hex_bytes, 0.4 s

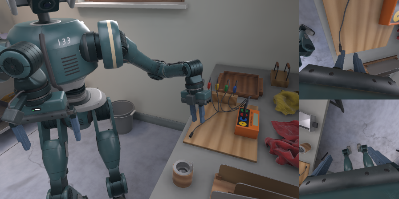R -256 339 382, 0 100 0, -97 0 -23, 110. L 177 502 664, 14 96 -24, 71 -26 -65, 25. Base. Camera 598, -2 52 86, 100 4 0

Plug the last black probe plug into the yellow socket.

80080080080080080000076071C936A727724FFC50800800800
